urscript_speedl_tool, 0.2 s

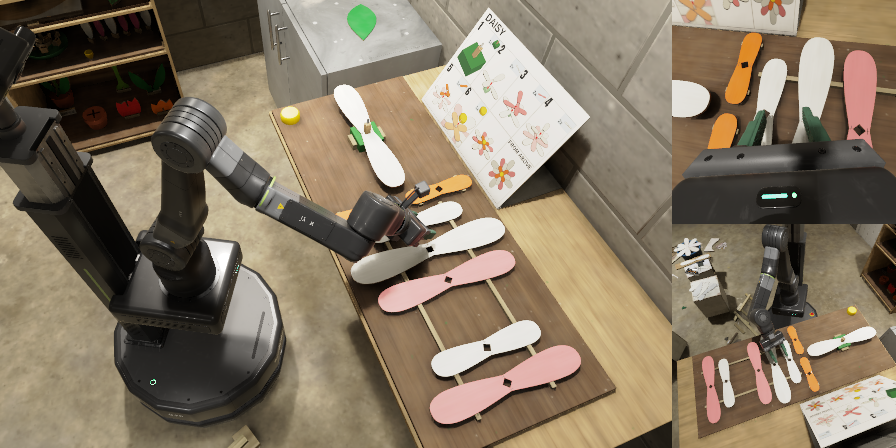R 198 977 659, 55 74 39, 58 0 -82, 52. Base. Camera 1873, 0 83 56, 100 -1 0

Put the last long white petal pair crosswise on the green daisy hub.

speedl(in_tool([-0.056, 0.101, -0.005, -0.43, 0.03, 0.48]), a=5)
rq_move(135)
set_base([0.000, 0.000, 0.00])
